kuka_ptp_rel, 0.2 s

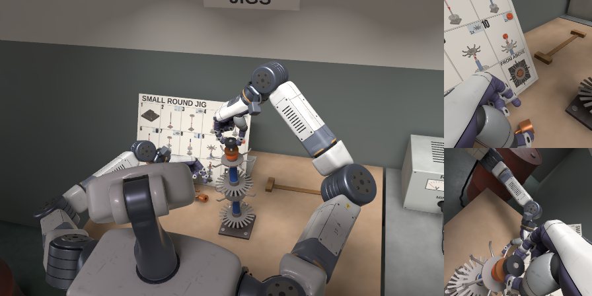R joints 91 18 -52 81 103 -94 -25, 517 3 350, -1 1 -100, -5 100 1, 16, tips 15 25 124, 15 69 126, 6 45 63, -10 43 56, -22 42 51. L joints 52 45 -51 86 93 -57 9, 603 158 73, -25 -51 -82, -90 44 -1, 25, tips 15 -19 124, 15 -75 125, 6 -44 74, -10 -41 66, -21 -39 60. Torso joints 632. Base. Camera -361 -301 1075, 73 27 -63, 29 -95 -8

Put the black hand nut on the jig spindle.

R: PTP_REL {A1 -0.50, A2 0.19, A3 -0.08, A4 0.47, A5 -0.23, A6 0.28, A7 -0.04}
R: GRIP(1.5)
L: GRIP(25.6)
